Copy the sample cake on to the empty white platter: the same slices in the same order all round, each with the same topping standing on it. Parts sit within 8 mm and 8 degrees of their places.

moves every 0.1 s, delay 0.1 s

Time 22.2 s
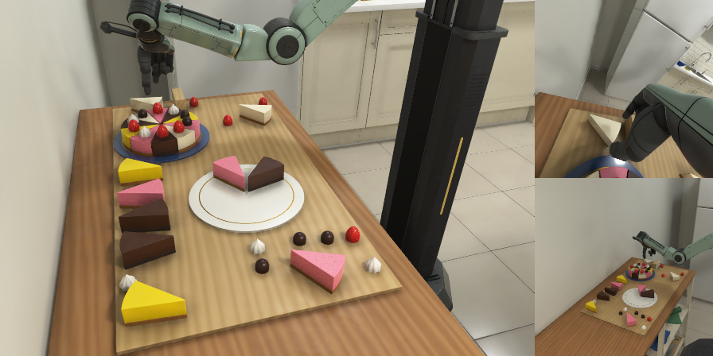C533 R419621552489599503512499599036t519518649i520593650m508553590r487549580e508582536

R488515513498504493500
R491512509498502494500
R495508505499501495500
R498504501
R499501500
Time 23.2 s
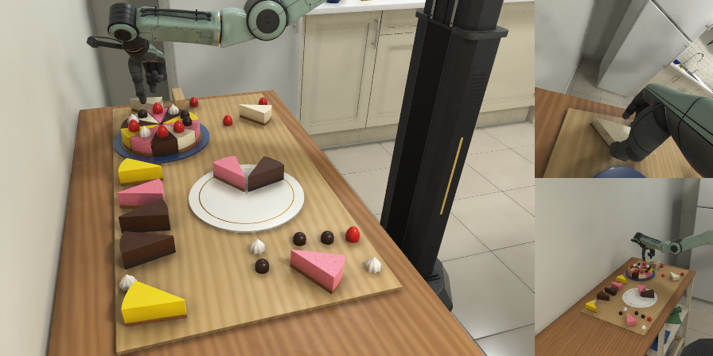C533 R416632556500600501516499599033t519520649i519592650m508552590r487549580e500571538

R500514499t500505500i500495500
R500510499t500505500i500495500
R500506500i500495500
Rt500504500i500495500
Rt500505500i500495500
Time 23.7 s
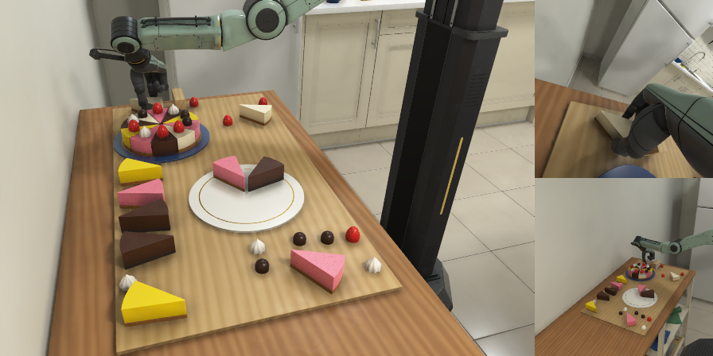C533 R415636556500600501516499599023t519526649i520585650m508552589r487549580e499570538

Rt500500499i501495500
Rt500503499i500497499m500500499r500500499
Rt500504499i500496499m500500497r500500497
Rt500506499m500500496r500500496
Rm500500496
Rm500500496r500501497
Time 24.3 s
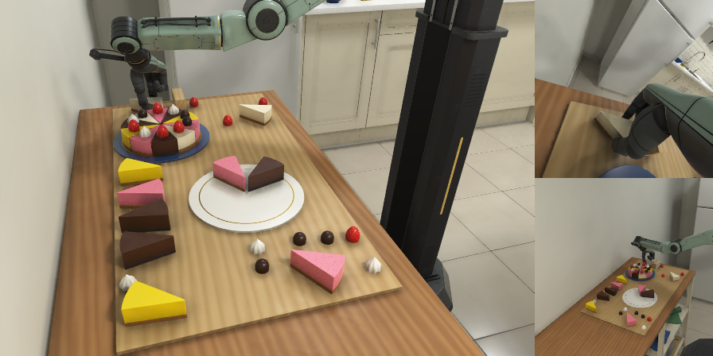C533 R415637556500600501516499599022t519527649i520583650m508553586r487549576e499570538

hold
hold
R500496500
R500492500
R500487500
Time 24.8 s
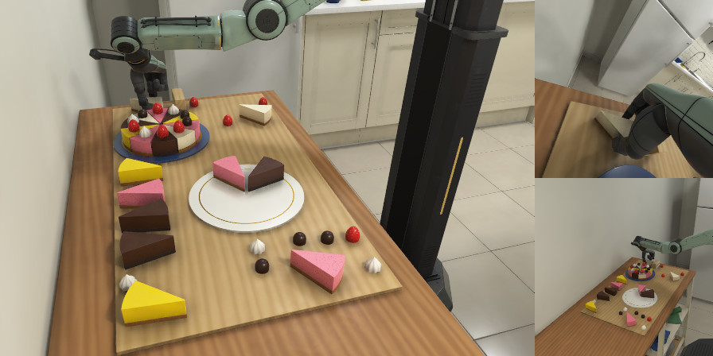C533 R415636556500600501516499599021t519528648i520583650m508553583r487550574e500570538

R501484500
R500483500t501504500i501496499m500500499r500500499
R500484500i501495499
R500490500t501505499m500500498r500500498
hold
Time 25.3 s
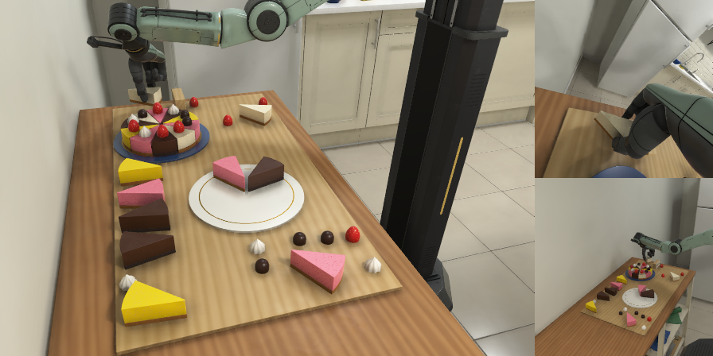C533 R415627556500600500516500599020t520528649i520583650m508553582r487550573e500571538

Rt500505499
Rm500500499
R500499500
R502495498500499502500
R505490495501497505500
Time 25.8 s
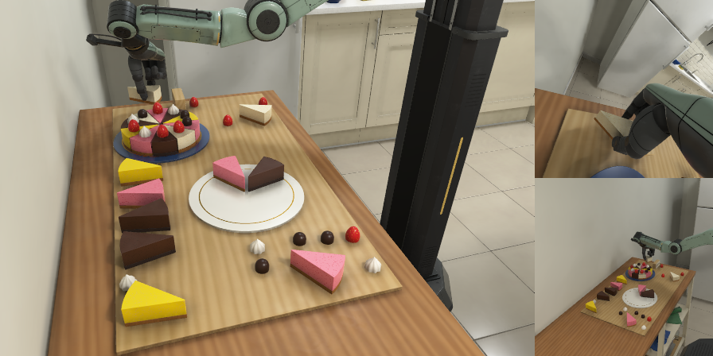C533 R415627556500600501516500599019t520529648i520583650m508553580r487550572e501572538

R510486491502495506500
R513483488503493506500
R515480484504491505500
R518478480504489504500
R520476477503487504500
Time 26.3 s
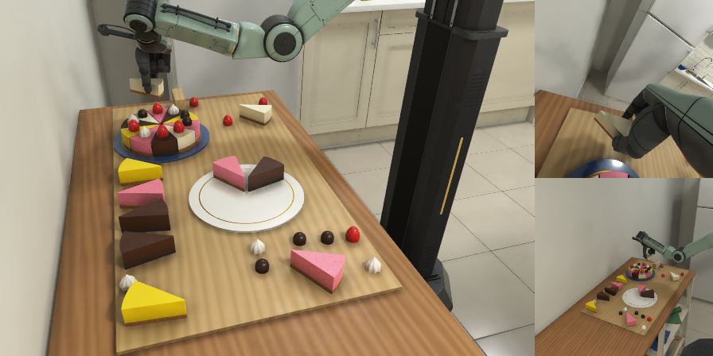C533 R421618550488599504503496600019t520529648i520583650m508553580r487550572e514587534

R522478475503485502500
R524482473503484500500
R530489466503480498500
R537494458503475497500
R542497454503473497500
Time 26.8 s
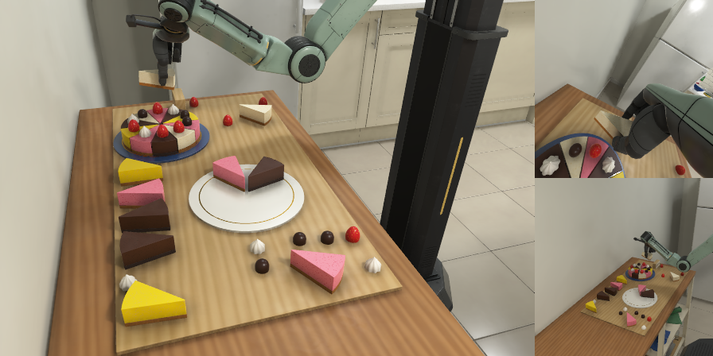C533 R434608536485599505474491596019t520529648i520582650m508553580r487550572e525596530

R543498454503473496500
R541500456502473495500
R539502458501474495500
R539507459501475495500
R540511458501475495500
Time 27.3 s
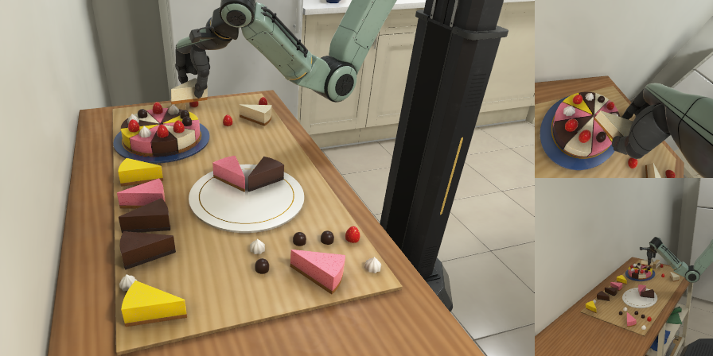C533 R459608509489599503427490567019t520529648i520582650m508553580r487550572e549609526

R542514457500474495500
R542516457500473495500
R541518458499474495500
R538520460499475496500
R530524468499480496500
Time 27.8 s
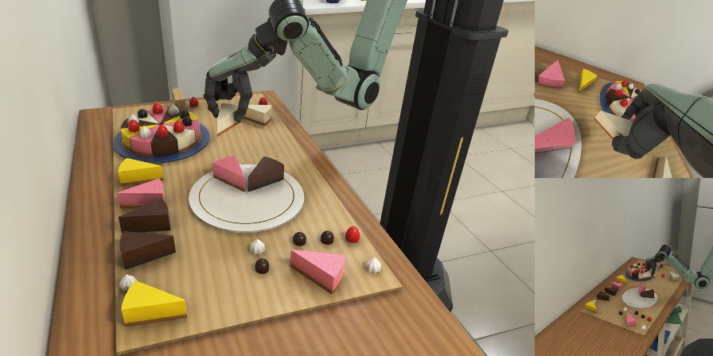C533 R482616486496600501403496524019t520529648i520582650m508553580r487550572e565614530

R520527477499486497500
R511530486498492498500
R506531493498496498500
R503526497t501504500r500501499
R501517499
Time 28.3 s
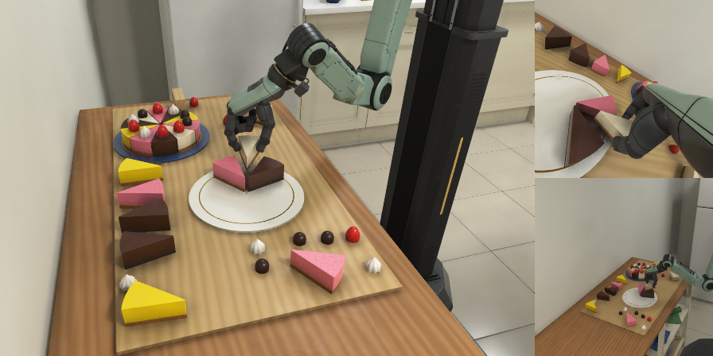C533 R491632477500600500400500504019t520529648i520582650m508553580r487550572e572617536

R500508499
Ri500495499
hold
hold
R499501501t500502500i500497500
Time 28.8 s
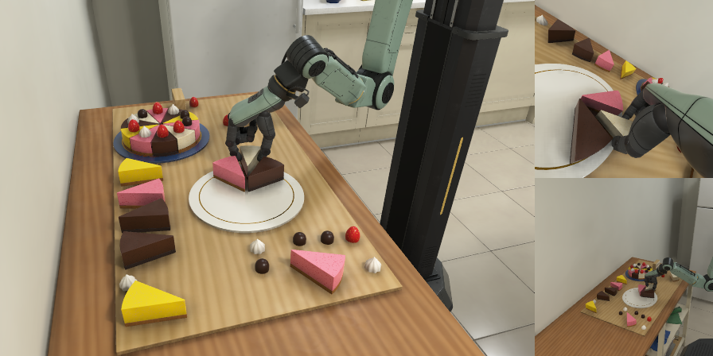C533 R491635477500600500400500505019t520529649i520582650m508553580r487551571e573617537

R499502500t500501500i501500500
R500502500t500499500i500501500
Ri500502500
R500499500t500499500
R500496500t500499500i500501500
R500486501t500496500i500505500
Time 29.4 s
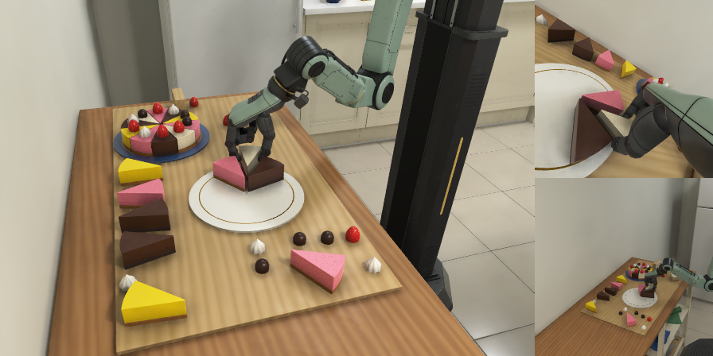C533 R491635477500600500400500505022t520527649i520584650m508553580r487551571e572617537

R500478501t500491500i500509500m500500504r500499504
R498479504i499509500m500500507r500499506
R494485509i499505500m500500507r500499506
R488492519m500500505r500499505
R484498527t499500500m500500503
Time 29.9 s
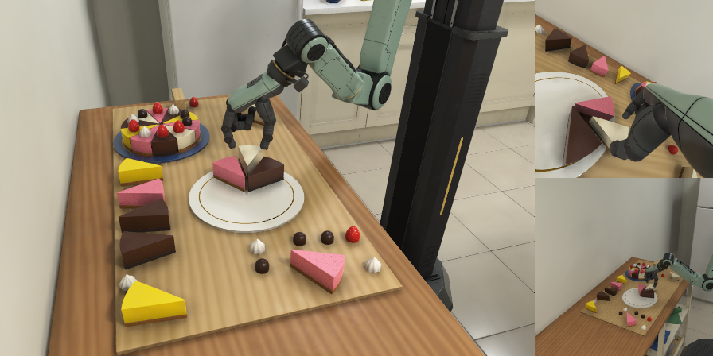C533 R489626480500600499400500505035t520519649i519594650m508552587r487549577e569616535

R484507527
R487515521
R492520513
R497521504
R499514493
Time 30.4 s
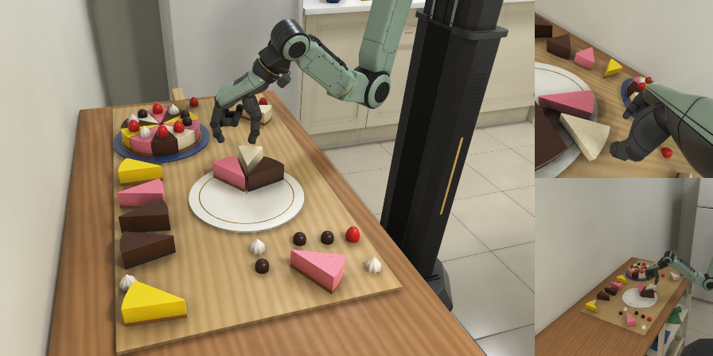C533 R482632491500600499400500505035t519519649i519594650m508552589r487549579e572617541

R499505484
R499500481
R499499481
R499500483
R500500484
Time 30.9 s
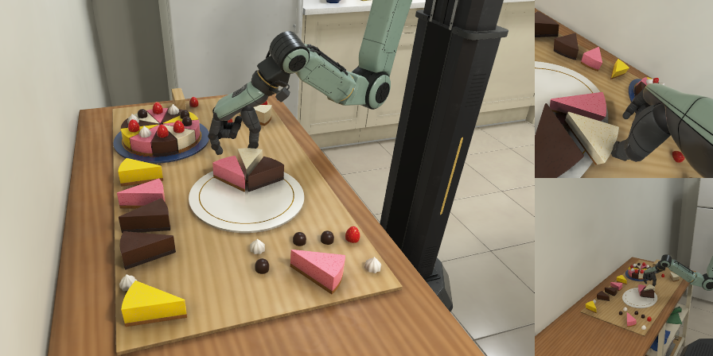C533 R482635482500600500400500505035t519519649i519594650m508552589r487549579e569616536

R500500487
R500499489
Rt501500499
R500500499
hold
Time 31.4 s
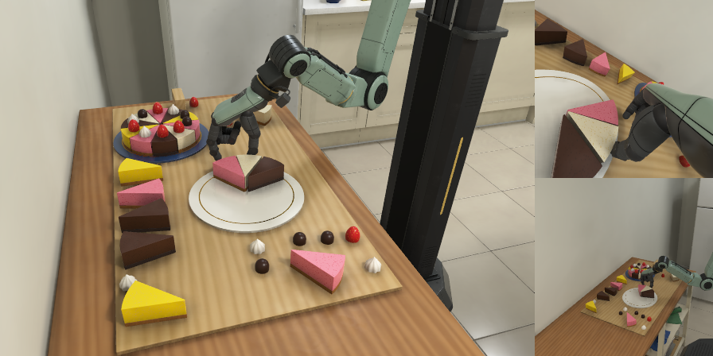C533 R482635477500600500400500505035t519519649i519594650m508552589r487549579e567616534

R500500500
hold
R500498503
R500495506500499500500t500500501
R500486506
R501477506501498500500
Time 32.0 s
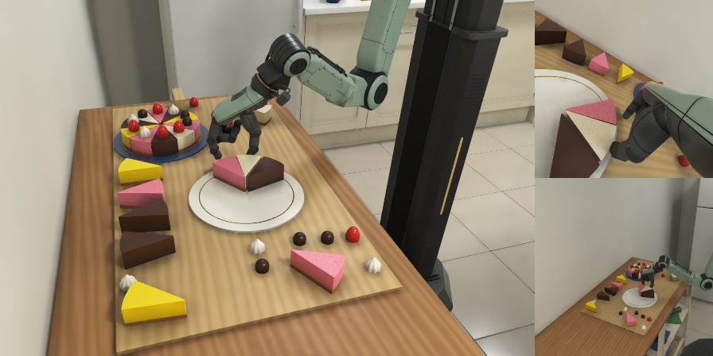C533 R482633478500600500400500504035t519519649i519594650m508552589r487549579e567616534

R503478514503492500500
R506483526504485500500
R509487537506480500500
R510490542507477501500
R510494543507476502500
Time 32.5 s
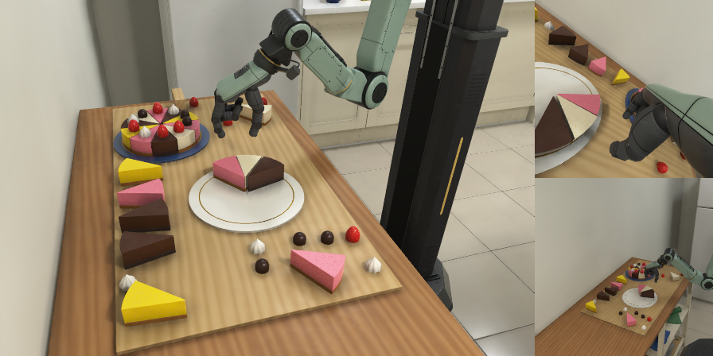C533 R485623492498600507402500479035t519519649i519594650m508552589r487549579e571617541

R510496543506476502500
R511498542506476503500
R511499542506477503500
R510500540506478503500
R510501538505479504500
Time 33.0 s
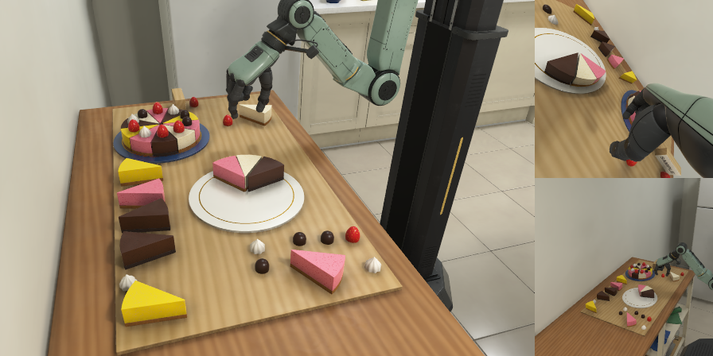C533 R490621516487598515422499437035t519519649i519594650m508552589r487549579e582619550

R509503537505480504500
R509504536505481504500
R509506535504482504500
R508508534503482504500
R507511529503485503500
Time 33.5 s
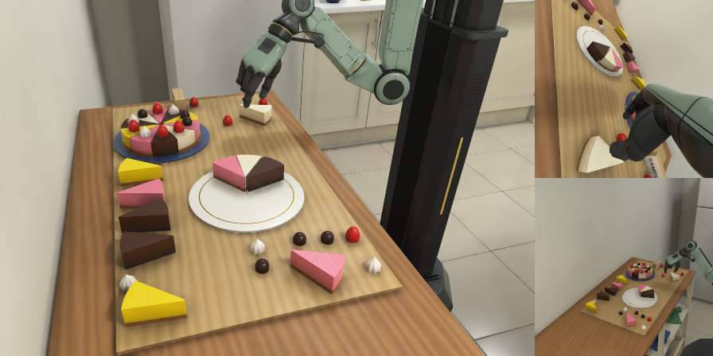C533 R495623536473595514451498413035t519519649i519594650m508552589r487549579e590619550

R505513521503489502500
R502511512502494501500
hold
R500501501501500499500
hold
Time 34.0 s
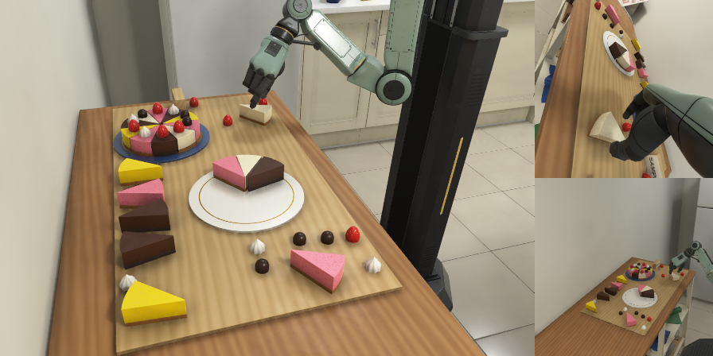C533 R496627544467594512464499407035t519519649i519594650m508552589r487549579e591618550

Rt500501500
R500506500t500504500i500496500
R500516500t500505500i500495500
R500520500t500505500i500495500
R500517500t500505500i500495500
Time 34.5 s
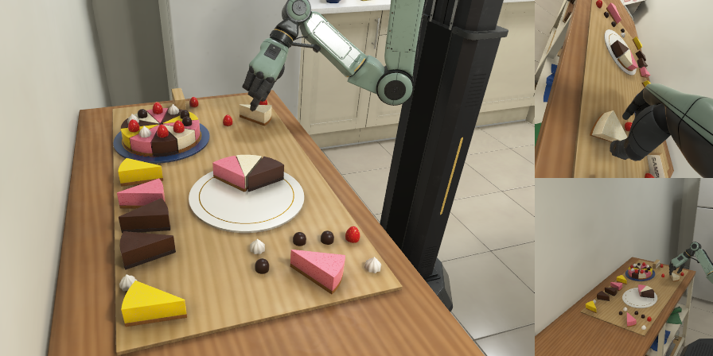C533 R496632544468594512464500407030t520523649i519590650m508552589r487549579e594618549

R500512500t500505500i500495500
R501507500t500505500i501495500
R501503500t500505499i501495500
R500501500t500505500i500499500
Rt500503499i500497499m500500499
